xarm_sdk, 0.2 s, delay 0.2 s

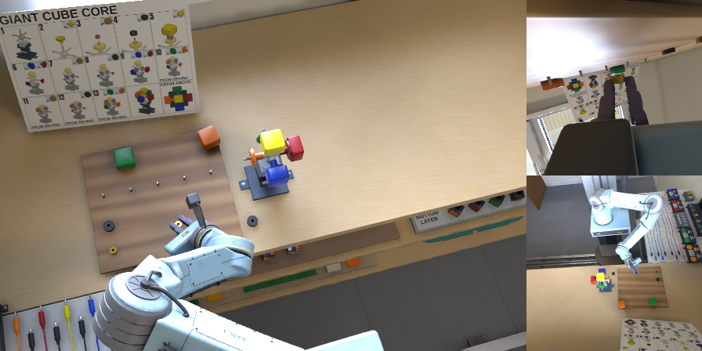R 531 214 53, 71 41 -57, -46 88 5, 14. Base. Camera 82 234 1336, 36 -16 -92, -28 -96 6
arm.set_servo_cartesian([531.0, 214.2, 53.1, 175.0, 54.8, -156.3])
arm.set_gripper_position(169)
base.move(0.0, 0.0, 0.0)

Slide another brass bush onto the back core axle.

arm.set_servo_cartesian([579.4, 169.0, 102.8, 165.4, 33.3, -164.6])
arm.set_gripper_position(0)
base.move(-0.1, 0.0, 0.0)
